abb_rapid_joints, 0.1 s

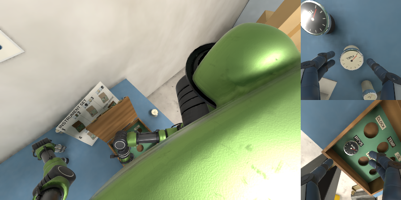R joints -51 -16 109 40 -95 90, 199 38 146, 0 0 -100, 81 -58 0, 86, tips 0 -52 145, 12 51 147, -12 52 147. L joints 15 27 40 -26 -31 -141, 625 396 46, 0 0 -100, 81 59 0, 77, tips 0 48 146, 12 -46 147, -12 -46 147. Torso joints 816. Base. Head -43 62. Camera 80 -43 1002, 34 -32 -88, -69 -73 0
T_ROB_R: MoveAbsJ [-51.1,-15.7,109.1,40.1,-94.7,89.6], vmax, fine, tool0;
T_ROB_R: g_MoveTo 86.5;
T_ROB_R: Set_thumb [0.0,-52.1,145.0];
T_ROB_R: Set_index [11.5,51.4,146.8];
T_ROB_R: Set_middle [-11.5,51.5,146.7];
T_ROB_L: MoveAbsJ [15.3,26.9,39.8,-26.1,-31.0,-141.2], vmax, fine, tool0;
T_ROB_L: g_MoveTo 77.1;
T_ROB_L: Set_thumb [0.0,47.8,145.9];
T_ROB_L: Set_index [11.5,-46.4,147.0];
T_ROB_L: Set_middle [-11.5,-46.4,147.0];
Set_torso [815.9];
Set_base [0.0,0.0,0.0];
Set_head [-43.3,62.1];

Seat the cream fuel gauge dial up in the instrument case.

T_ROB_R: g_MoveTo 86.1;
T_ROB_R: Set_thumb [0.0,-52.8,144.8];
T_ROB_R: Set_index [11.5,51.5,147.0];
T_ROB_R: Set_middle [-11.5,51.8,146.9];
T_ROB_L: MoveAbsJ [15.3,27.4,38.4,-26.8,-30.1,-140.4], vmax, fine, tool0;
T_ROB_L: g_MoveTo 70.2;
T_ROB_L: Set_thumb [0.0,43.8,145.9];
T_ROB_L: Set_index [11.5,-42.4,147.0];
T_ROB_L: Set_middle [-11.5,-42.4,147.0];
Set_base [0.1,-0.2,0.0];
